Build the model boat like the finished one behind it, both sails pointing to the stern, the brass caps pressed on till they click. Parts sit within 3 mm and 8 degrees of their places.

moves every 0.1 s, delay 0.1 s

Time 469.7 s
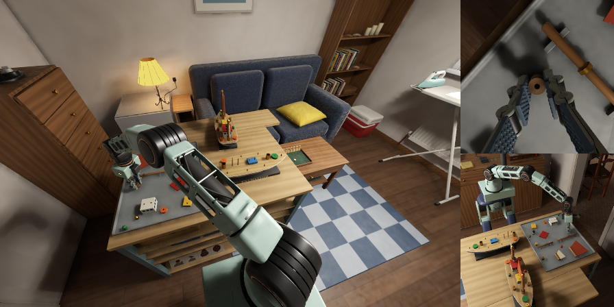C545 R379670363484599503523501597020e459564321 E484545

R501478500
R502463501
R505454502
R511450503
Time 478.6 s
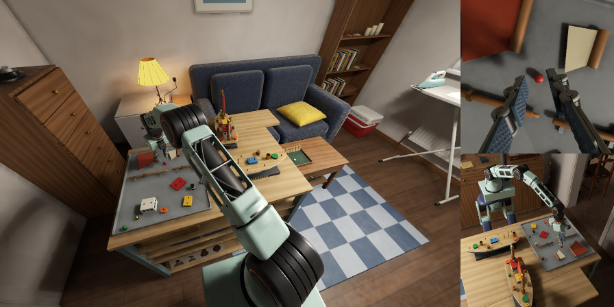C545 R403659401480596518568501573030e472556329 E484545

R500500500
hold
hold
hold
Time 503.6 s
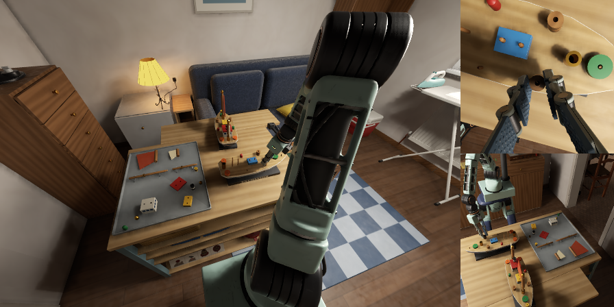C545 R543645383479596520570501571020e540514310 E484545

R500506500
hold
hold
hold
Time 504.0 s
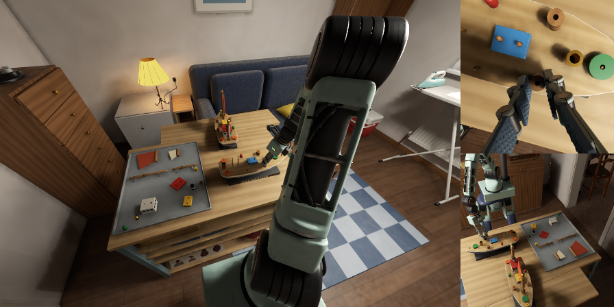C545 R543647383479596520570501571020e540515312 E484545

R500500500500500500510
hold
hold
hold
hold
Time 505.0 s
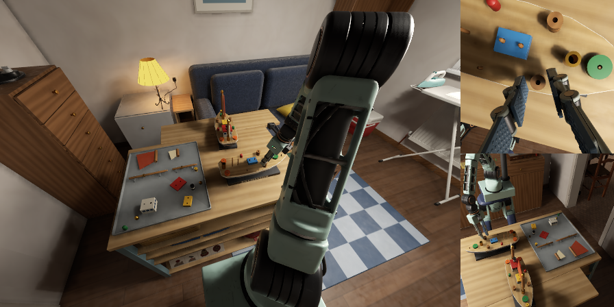C545 R542642382479596520570501571031e537512307 E484545

R461482482499503499500
R453490479498503499500
R451496479498503499500
R450498479498503499500
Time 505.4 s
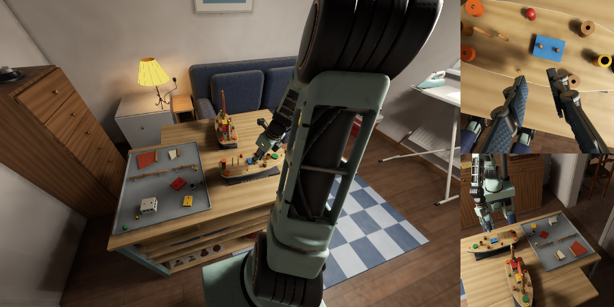C545 R525635374482596519573501568031e528506297 E484545

R450499478498504499500
R450500478498504499500
R450501478498504499500
R451502478498505499500
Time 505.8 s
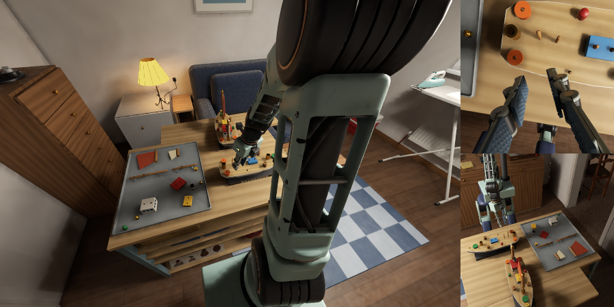C545 R507635366485597518577500564031e522504291 E484545

R451503478497505499500
R450503478497505499500
R450503478498506499500
R451504478498506499500
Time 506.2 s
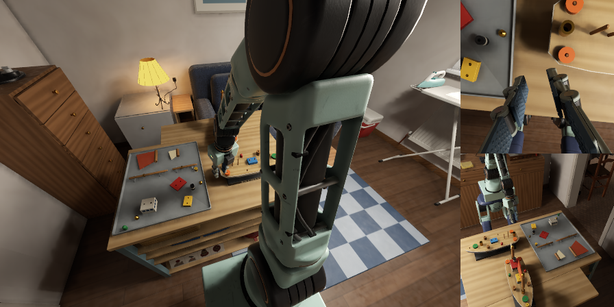C545 R485636356489598516581500559031e515504288 E484545

R451505479497505499500
R451506479497505499500
R450506478497506500500
R451506477497506500500
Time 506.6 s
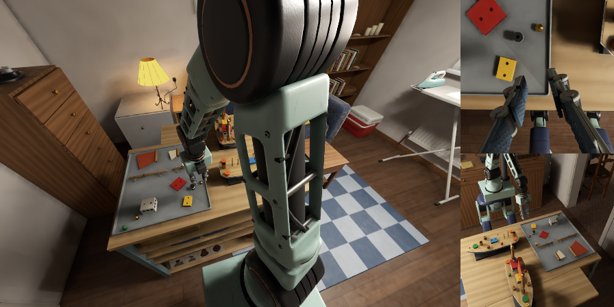C545 R464638346493599513586499552031e506506288 E484545

R452507478497505499500
R450507478497505499500
R450508478497505500500
R451508478498505500500
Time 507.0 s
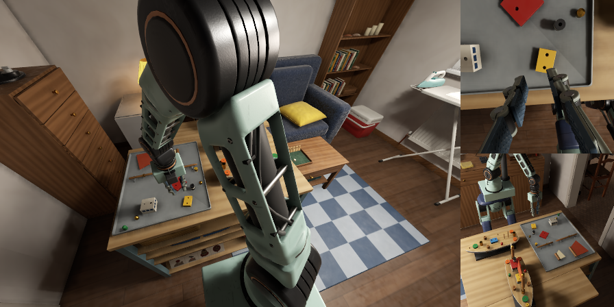C545 R443641337496599510590499545031e494509290 E484545

R452509479498505500500
R451510478498505500500
R451511478498504500500
R452511479498504500500
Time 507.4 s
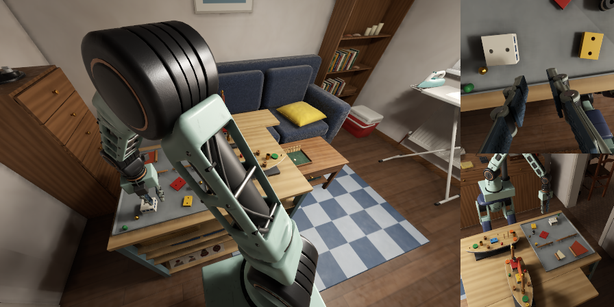C545 R422645327498600507593500537031e480516290 E484545

R453512479498504500500
R453515479498504500500
R454518480498503500500
R458520482498502500500
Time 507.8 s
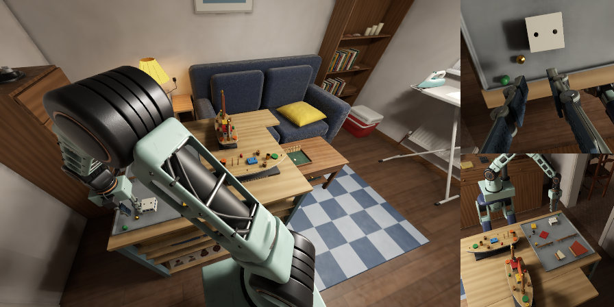C545 R401650318499600504595499532031e466526289 E484545

R471521487
R484520492500501501500
R494512498
hold
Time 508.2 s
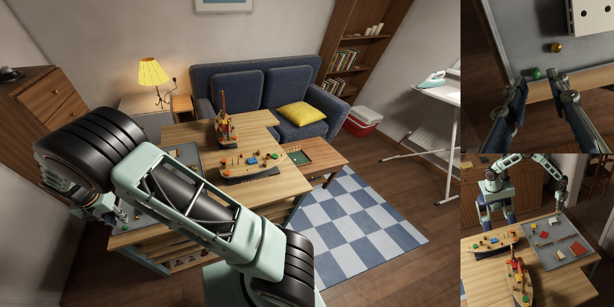C545 R388660311501600502596499529031e455538288 E484545

hold
hold
R500506500499500501500
R501514499
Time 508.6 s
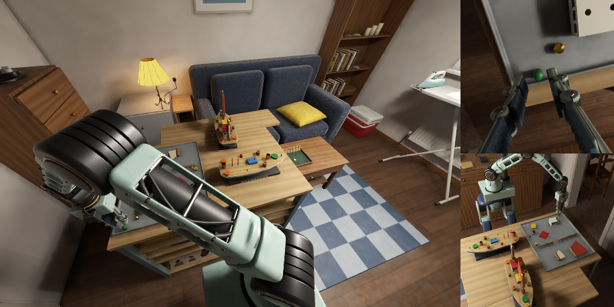C545 R388660311500600502596500529031e455538288 E484545

R502522500
R501526500
R500519500
R500509500
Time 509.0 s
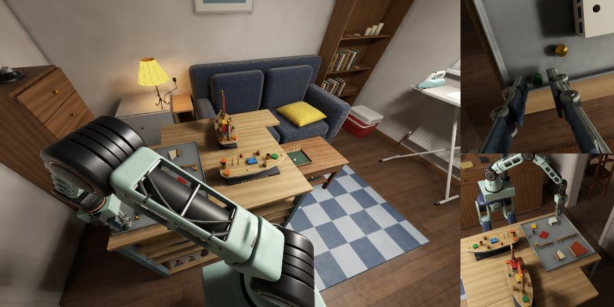C545 R388670311499600501596500529031e452543290 E484545

hold
hold
R500500500500500500469
hold
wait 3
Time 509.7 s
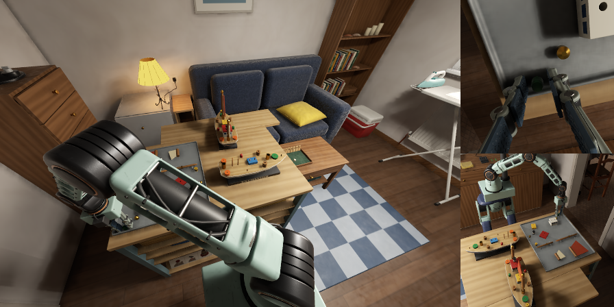C545 R388671311499600502596501529031e452543290 E484545

hold
hold
hold
hold
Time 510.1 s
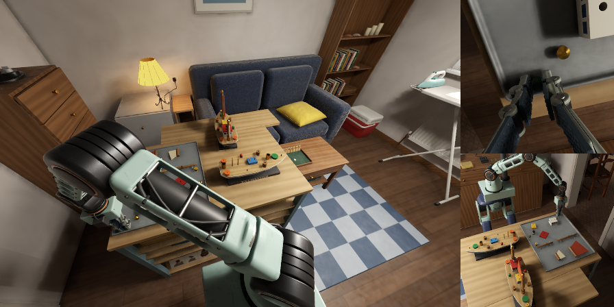C545 R388671311499600502596501529015e452543290 E484545

hold
hold
hold
R498492502
R498482506
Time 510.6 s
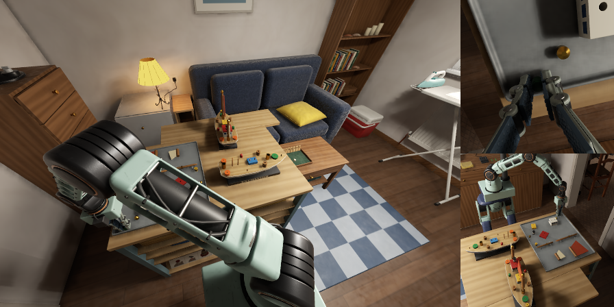C545 R388670312499600502596501529014e452543290 E484545

R503472517
R511468528
R521468533
R530470532
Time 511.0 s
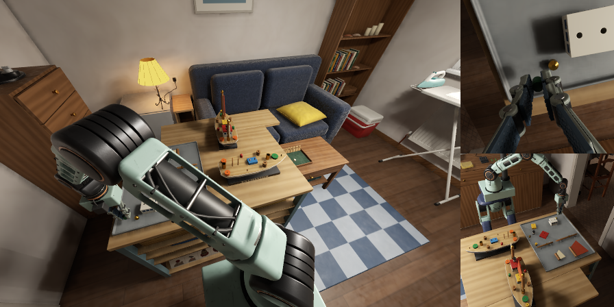C545 R392657322499600501596501529014e459536293 E484545

R536472530
R540474530
R541477528500499499500
R542478527500498499500
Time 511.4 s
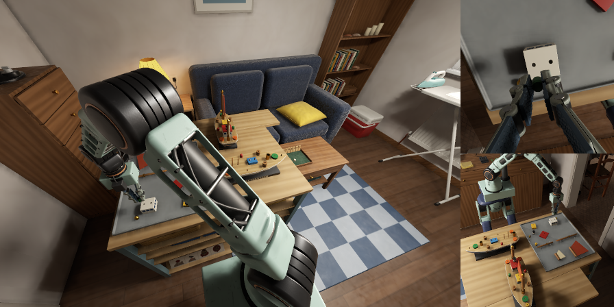C545 R406647333498600502596501529014e469527297 E484545

R544480527500497499500
R546481527500497499500
R546482525500497499500
R546483524500496499500
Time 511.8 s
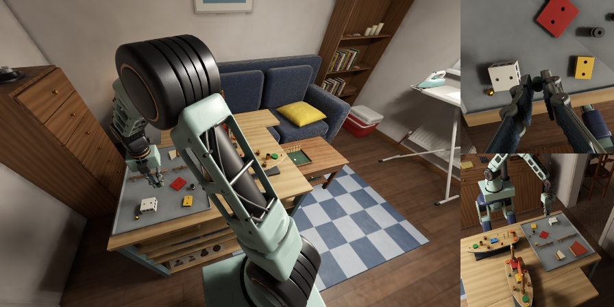C545 R425638345498600501594501533014e482519299 E484545

R547484524500496499500
R547486524500496499500
R548487523500496499500
R550488523500496499500
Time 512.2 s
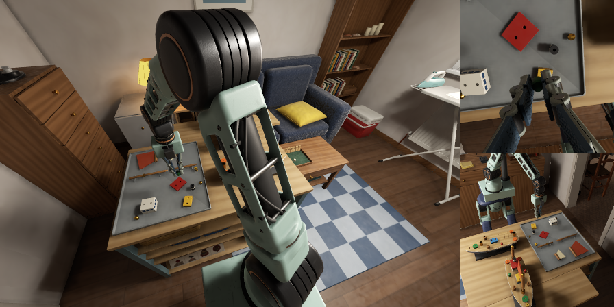C545 R448631357499600501592501540014e497512299 E484545

R550489522500496499500
R550491521500496499500
R550492520500496500500
R550494520500497500500
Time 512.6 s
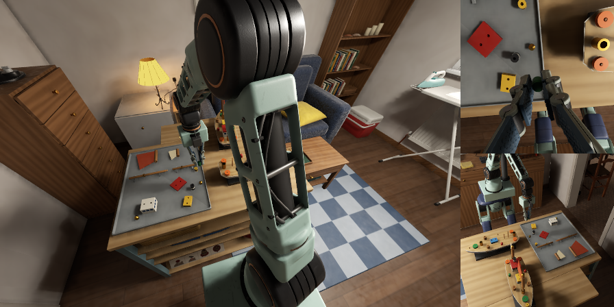C545 R467627365499600501589501545014e504510299 E484545

R552497519500497499500
R553500518500497499500
R552503516500497499500
R552507515
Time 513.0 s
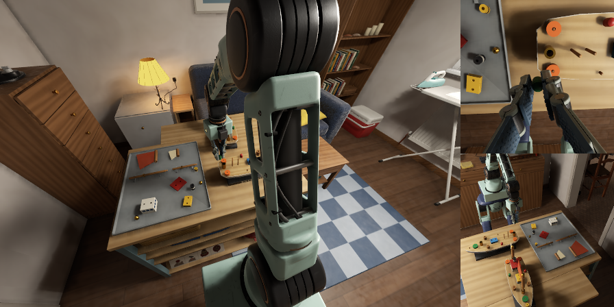C545 R490626373498600501587501549014e512509301 E484545

R552514512501499500500
R550521507501499500500
R543529501
R534534497e505508515
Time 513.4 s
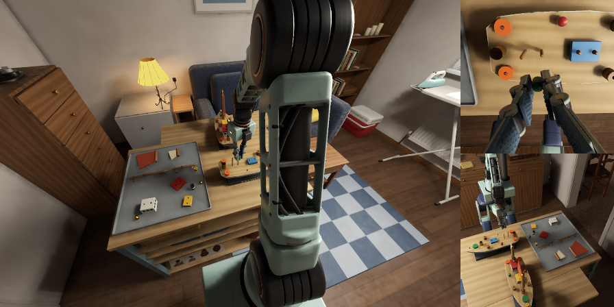C545 R511633378498600501586501551014e518510305 E484545

R522532495500500499500
R512525495
R505515496
hold
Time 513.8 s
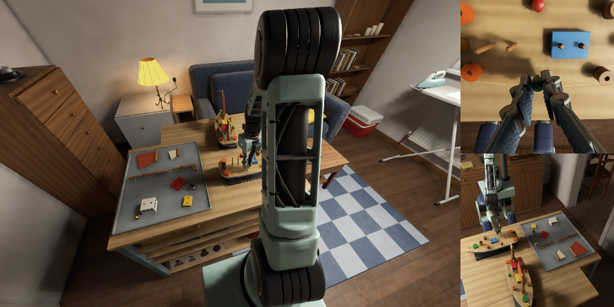C545 R520646376499600502586500551014e520514312 E484545

hold
hold
R500502500
R500504500501500499500
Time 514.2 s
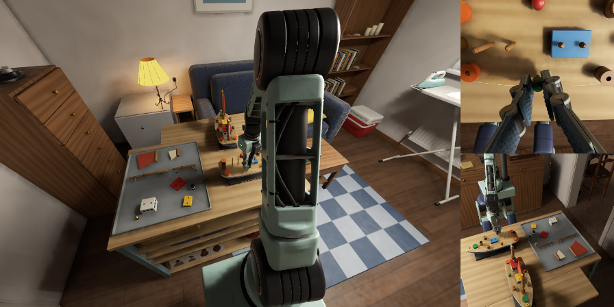C545 R520646376499600502586500551014e520514312 E484545

R500506500
R500506500
R500507500
R500507500
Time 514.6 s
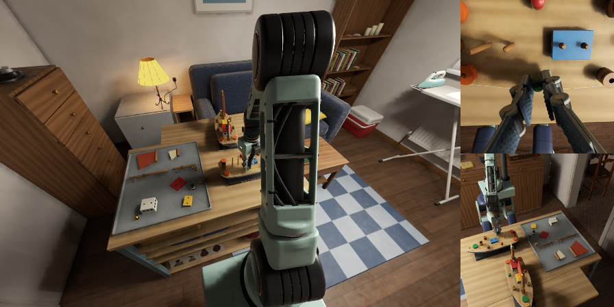C545 R520648376500600502586499551014e520515313 E484545

R500506500
R500505500
hold
hold
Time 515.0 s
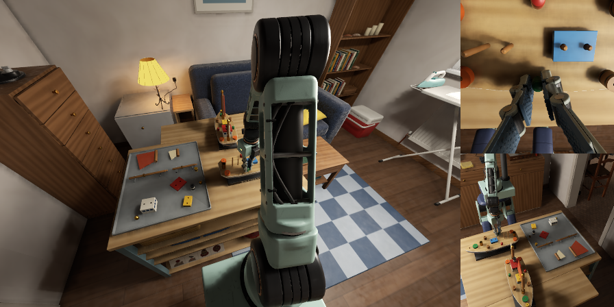C545 R520651375500600502586499551014e519516315 E484545

hold
R500500500500500500510
hold
hold
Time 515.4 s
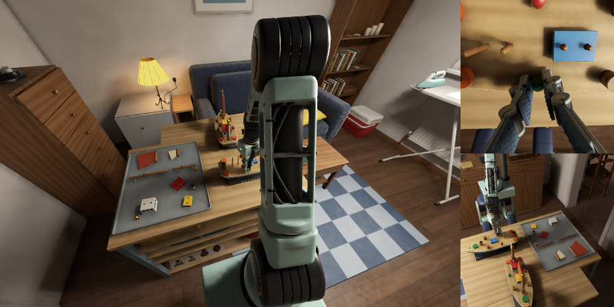C545 R520651375500600502586499551024e519516315 E484545

hold
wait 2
R500491500
R499481500
R495470498500497500500
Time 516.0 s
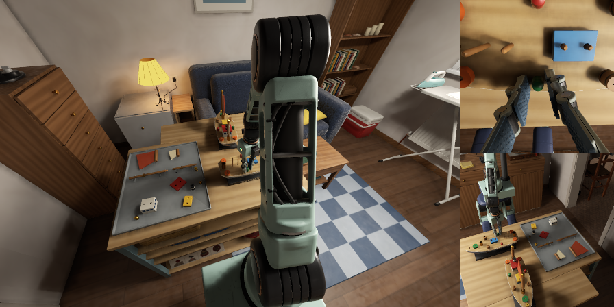C545 R520650375500600502586499551024e520515314 E484545

R489463495500493500506
R478465489500489500500
R466474484499486500516
R458485481499484500500
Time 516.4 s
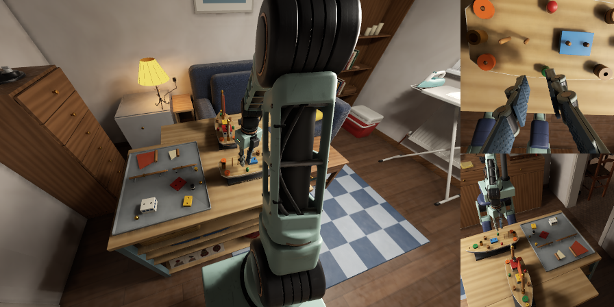C545 R515635373499600503581499559030e519509303 E484545

R455495480499483500509
R456502479499483500500
R458506481499483500510
R460509482499483500500
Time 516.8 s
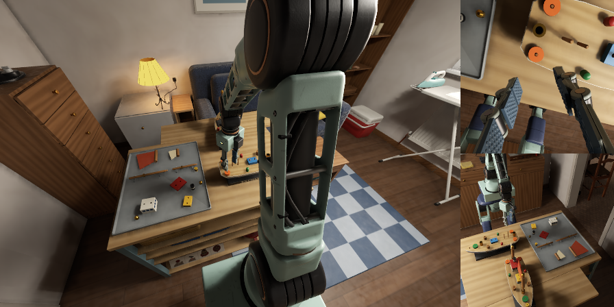C545 R494632363499600502562499579050e515507297 E484545

R460511482500483500509
R461513482500482501500
R461515482499482501503
R461518482499483500500
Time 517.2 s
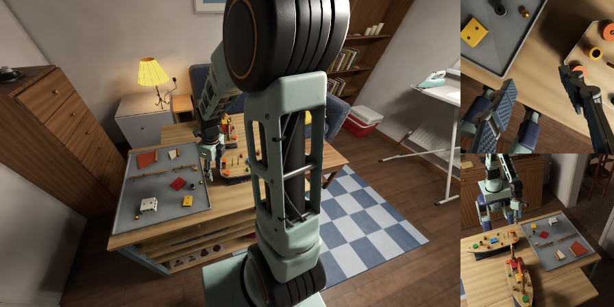C545 R479636356499600501542499591063e511508298 E484545

R461520482500483500500
R460523482500483500500
R461525482500484500500
R463529484500486501500
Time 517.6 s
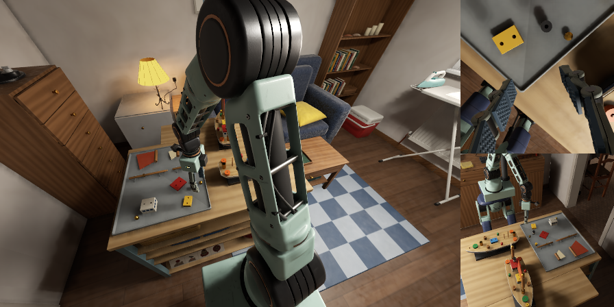C545 R462645348500600500517500599065e503512303 E484545

R468530485500488501500
R480528490500492500500
R490522496500496500500
R497513499500498501500
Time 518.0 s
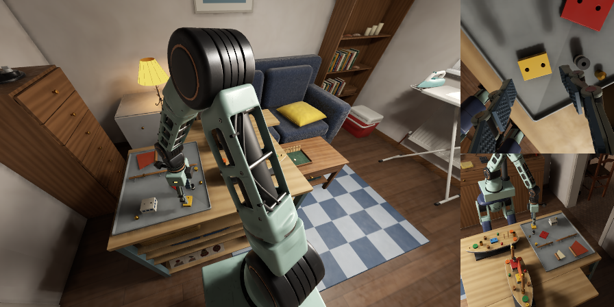C545 R449659342500600500498500600065e491520309 E484545

hold
hold
hold
R500506500
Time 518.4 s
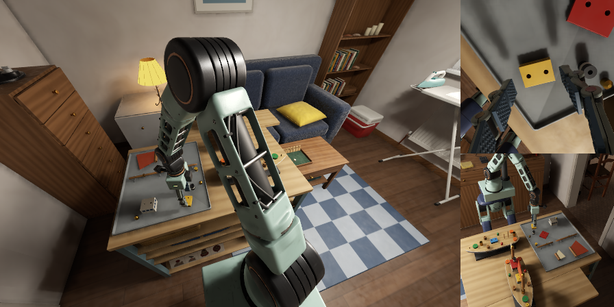C545 R448661342499600500497500600065e491520310 E484545

R500513500
R500521500
R500523501
R500517500
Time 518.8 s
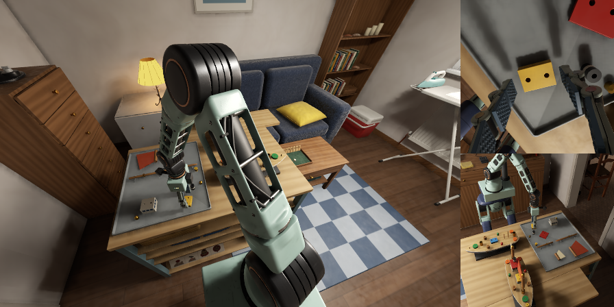C545 R448666342499600500497500600065e489523312 E484545

R500507500
R500501500
hold
R500501500500500500460
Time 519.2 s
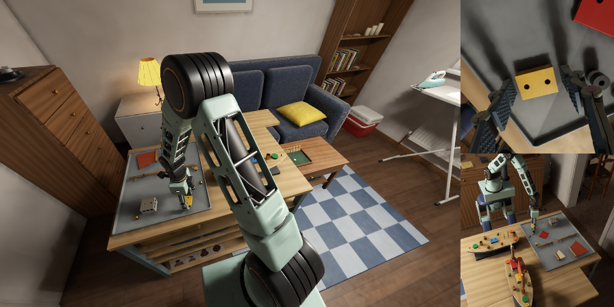C545 R448671342499600500497500600065e486526314 E484545

R500500500500500500460
R500500500500500500460
R500500500500500500460
R500500500500500500460
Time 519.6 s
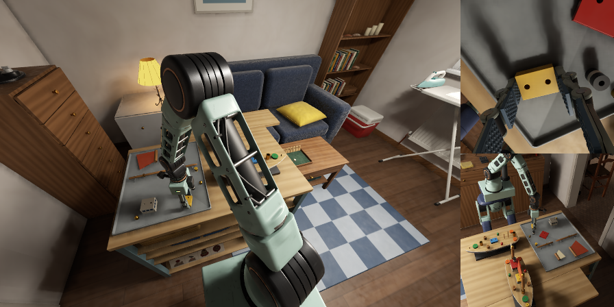C545 R448671342499600500497500600049e486526314 E484545

R500500500500500500490
R500500500500500500490
R500500500500500500490
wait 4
R501491500500501500500
R502480501500502500500
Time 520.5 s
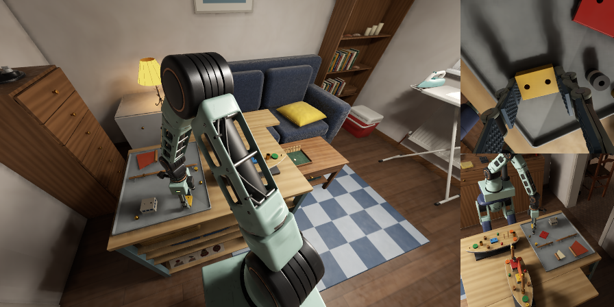C545 R448670342499600500497500600048e487525314 E484545

R510469505500506500500
R519462511500510500500
R529462517499513500500
R534465520499515500500
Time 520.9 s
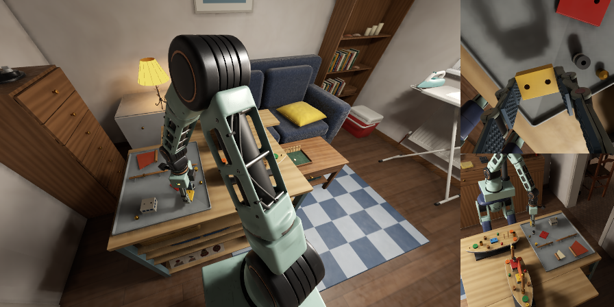C545 R453658344499600501506499600048e494518309 E484545

R537469522499517500500
R538472523500519499500
R537475523500519499500
R536478522500518499500
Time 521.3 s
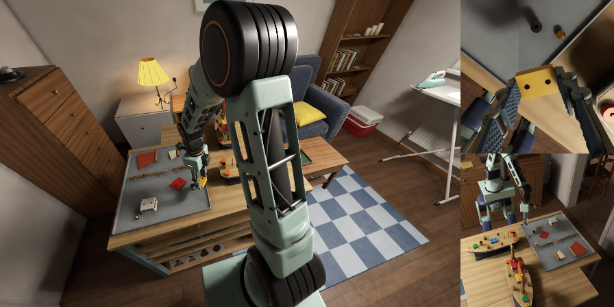C545 R470643355499600500534500594048e507511303 E484545

R536480521500518499500
R536482521500519499500
R536483522500519500500
R536485522500519500500
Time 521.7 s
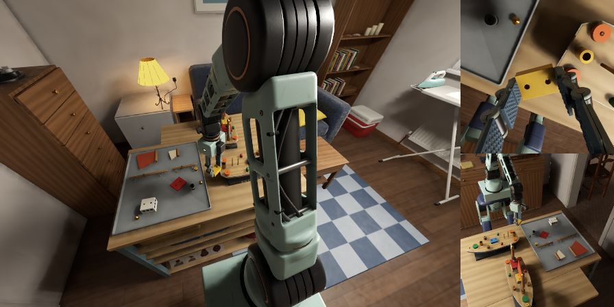C545 R484635363499600500556500583048e512509301 E484545

R537486523500518499500
R538488523500518499500
R541490524500519500500
R542493525500519500500
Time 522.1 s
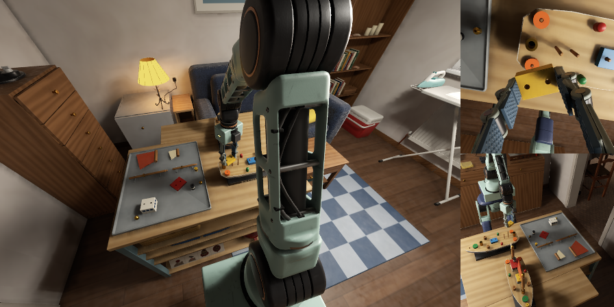C545 R502629374499600500579501561048e517510303 E484545

R544499527500518499500
R545506527500517499500
R540518524501515500500
R532528519501513500500
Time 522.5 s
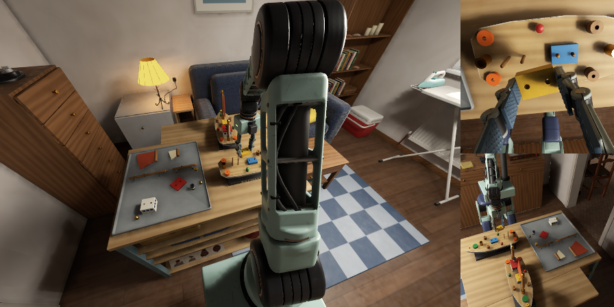C545 R521629386499600499592501538048e521514313 E484545

R519531511501509499500
R507526505501505499500e496511514
R501515500
hold
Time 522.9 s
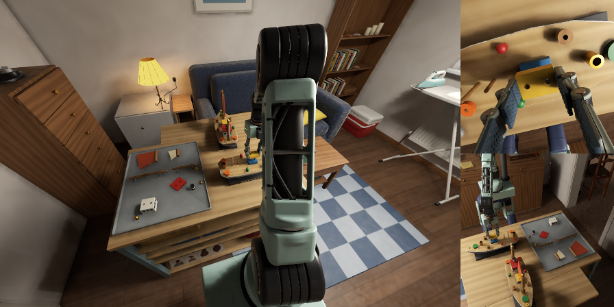C545 R528641390500600500596500527048e521519320 E484545

R500500500500500500500
hold
hold
R500502500
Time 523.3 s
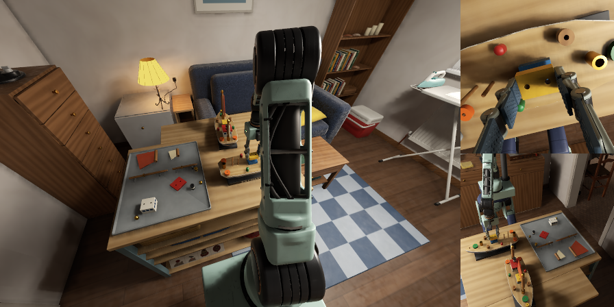C545 R527642390500600500596500527048e521519320 E484545

R500504500499500500500
R500505500
R500506500
R500507499
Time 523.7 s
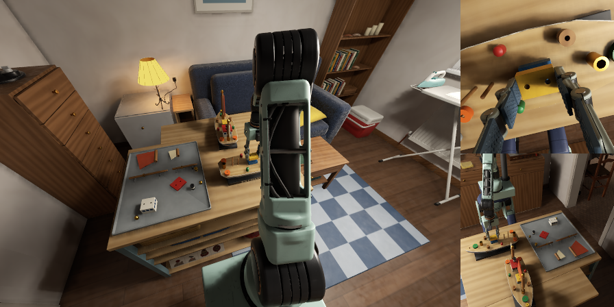C545 R527643390500600499596500527048e521520321 E484545

R500507500
R500506500
R500505500
hold
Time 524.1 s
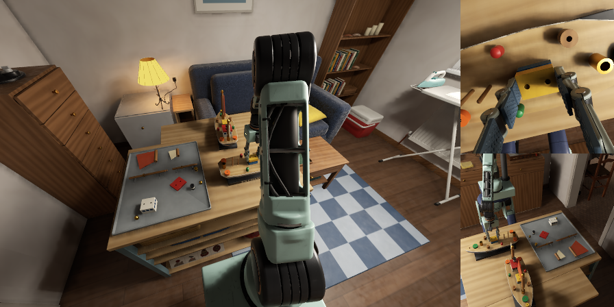C545 R527646390500600499596500527048e521521322 E484545

hold
hold
R500500500500500500510
R500500500500500500509
hold
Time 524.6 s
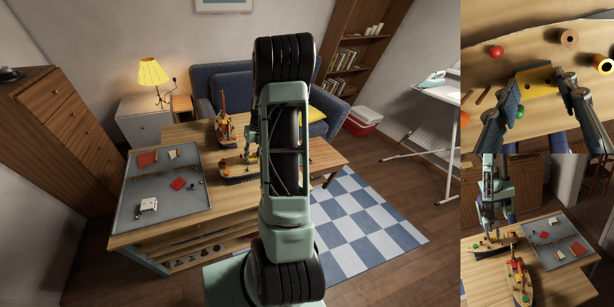C545 R527647390500600499596500527049e521521322 E484545

hold
hold
hold
R500491500
R498480499
